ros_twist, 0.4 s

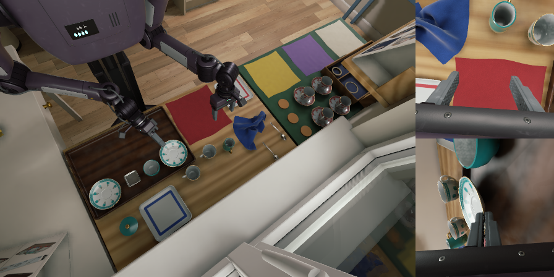R 330 24 55, 75 28 -60, -56 -20 -80, 3. L 366 307 138, 21 0 -98, 0 -100 0, 77. Base. Camera 621 -41 886, -24 28 -93, 54 83 12

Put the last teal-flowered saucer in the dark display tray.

right_twist: {linear: {x: 0.000, y: 0.000, z: -0.010}, angular: {x: 0.00, y: 0.01, z: 0.00}}
right_gripper: {position: 0.000}
left_twist: {linear: {x: 0.000, y: 0.000, z: 0.000}, angular: {x: 0.00, y: 0.00, z: 0.00}}
left_gripper: {position: 0.077}
cmd_vel: {linear: {x: 0.000, y: 0.000}, angular: {z: 0.000}}
